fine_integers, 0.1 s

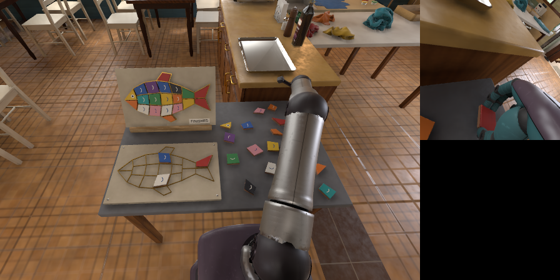R 748 -333 28, 0 0 -100, 67 -74 0, 33, tips 15 22 124, 23 69 125, 6 71 125, -9 40 62, -21 40 56. Base. Head -3 52. Camera 19 148 704, 62 -3 -79, -5 -100 0
74777,-33300,2791,-29310,-11298,-52,3339,1534,2203,12407,2348,6949,12517,624,7135,12518,-947,4044,6203,-2080,3965,5586,0,0,0,-494,9030

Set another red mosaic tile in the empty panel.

73125,-30822,5181,-29610,-10452,-37,1856,1595,3452,12157,2280,6364,12409,622,6437,12317,-998,4044,5937,-2061,3968,5475,-5,-10,-1,-522,9024
